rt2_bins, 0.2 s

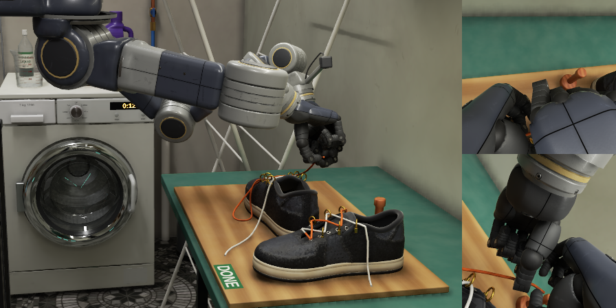R 566 -83 155, 28 -21 -93, 94 28 22, 9, tips 17 29 107, 18 64 108, 7 43 74, -10 41 66, -21 39 58. L 548 -61 141, -37 -62 -69, -85 -8 52, 0, tips 17 -39 107, 19 -51 109, 6 -44 66, -9 -40 59, -21 -40 53. Base. Camera 68 -1384 526, 22 94 -25, 98 -22 3

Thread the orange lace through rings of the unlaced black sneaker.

0 128 122 136 131 126 125 229 128 128 128 128 128 128 128 128 128 128 128 128 128 128 128 119 140 132 147 110 110 254 128 128 128 128 128 128 128 128 127 128 127 127 128 128 128 128 128 128
